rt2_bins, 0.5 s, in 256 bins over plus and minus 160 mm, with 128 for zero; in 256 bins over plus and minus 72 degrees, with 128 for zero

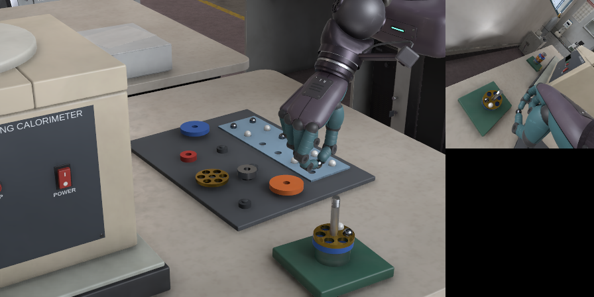R 487 308 138, 0 0 -100, 94 34 0, 2, tips 18 34 106, 19 57 109, 7 45 62, -10 42 56, -22 41 51. Base. Camera 1063 1104 631, -42 -80 -43, -88 47 -1

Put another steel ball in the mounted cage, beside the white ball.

0 132 145 84 128 127 131 255 128 128 128 128 128 128 128 128 128 128 128 128 128 128 128 128 128 128
